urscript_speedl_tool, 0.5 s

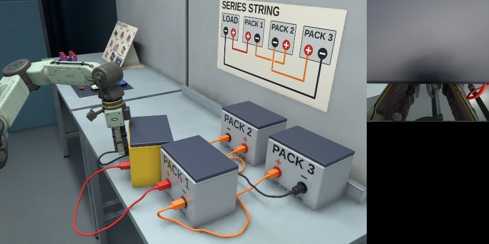R -206 512 912, 7 100 1, 15 0 -99, 17. Base. Camera 577, 0 42 91, 100 0 0

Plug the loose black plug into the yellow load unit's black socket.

speedl(in_tool([0.000, -0.002, 0.000, 0.00, 0.00, 0.00]), a=5)
rq_move(191)
set_base([0.000, 0.000, 0.000])
